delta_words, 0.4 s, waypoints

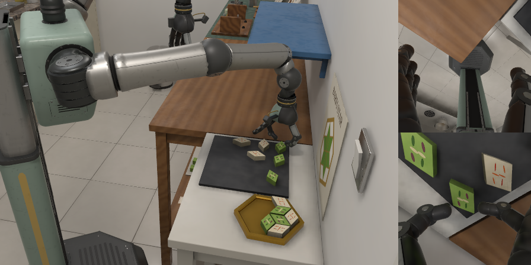R 295 700 1102, 2 100 -1, -67 2 74, 32, tips 0 -26 129, 23 98 133, 0 24 130, -23 102 129. L -48 468 1324, 0 100 0, 37 0 -93, 126, tips 0 76 145, 23 -74 147, 0 -74 147, -23 -74 147. Base. Camera 741, 1 52 86, 100 -2 0

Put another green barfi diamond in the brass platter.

R down 14 near 2 open 1t500500500i500505495m500500500r500499500 L right 0 B500500500
